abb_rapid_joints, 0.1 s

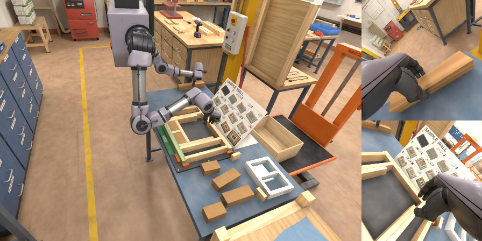R joints -11 24 127 35 -77 -14, 400 -291 161, 0 0 -100, 87 50 0, 29, tips 15 25 124, 22 69 126, 5 68 125, -11 40 66, -27 38 60. L joints 24 1 55 -36 -86 103, 509 387 35, 0 0 -100, 14 -99 0, 37, tips 15 -19 124, 23 -71 125, 5 -71 126, -11 -40 66, -27 -38 59. Torso joints 615. Base. Camera -24 -1093 894, 23 74 -64, 97 -24 8
T_ROB_R: MoveAbsJ [-11.0,24.2,126.9,34.9,-76.9,-13.8], vmax, fine, tool0;
T_ROB_R: g_MoveTo 28.5;
T_ROB_R: Set_thumb [15.3,24.9,124.0];
T_ROB_R: Set_index [22.4,68.6,125.5];
T_ROB_R: Set_middle [5.0,68.2,125.0];
T_ROB_R: Set_ring [-11.3,40.2,65.7];
T_ROB_R: Set_little [-27.1,37.9,59.7];
T_ROB_L: MoveAbsJ [23.7,0.8,55.2,-35.8,-85.7,102.9], vmax, fine, tool0;
T_ROB_L: g_MoveTo 36.7;
T_ROB_L: Set_thumb [15.1,-19.2,124.2];
T_ROB_L: Set_index [22.7,-71.2,124.8];
T_ROB_L: Set_middle [5.0,-70.6,125.6];
T_ROB_L: Set_ring [-11.3,-39.9,66.2];
T_ROB_L: Set_little [-27.1,-37.7,59.2];
Set_torso [615.3];
Set_base [0.0,0.0,0.0];

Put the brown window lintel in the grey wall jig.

T_ROB_R: MoveAbsJ [-11.0,24.1,126.9,34.9,-76.9,-13.8], vmax, fine, tool0;
T_ROB_R: g_MoveTo 28.6;
T_ROB_R: Set_index [22.4,69.3,125.3];
T_ROB_R: Set_middle [5.0,68.6,124.8];
T_ROB_R: Set_ring [-11.5,40.1,65.2];
T_ROB_R: Set_little [-27.1,37.8,59.4];
T_ROB_L: MoveAbsJ [23.6,0.9,55.4,-35.8,-85.9,102.8], vmax, fine, tool0;
T_ROB_L: g_MoveTo 18.9;
T_ROB_L: Set_thumb [18.1,-52.2,114.2];
T_ROB_L: Set_index [21.7,-56.2,121.8];
T_ROB_L: Set_middle [5.0,-58.6,120.6];
T_ROB_L: Set_ring [-11.3,-39.9,63.3];
T_ROB_L: Set_little [-27.0,-37.6,56.4];
